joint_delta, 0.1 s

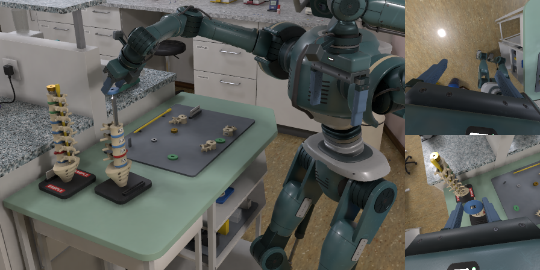R joints 111 31 -103 78 -113 104 104, 595 -300 1156, 28 -60 -75, -90 -43 0, 45. L joints -2 124 32 107 -47 103 -147, 322 334 1261, 0 0 -100, 0 -100 0, 110. Torso joints 430. Base. Camera 954 999 1639, -40 -80 -44, -89 46 -2

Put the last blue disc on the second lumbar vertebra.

R480505495513490487520497 B500500500
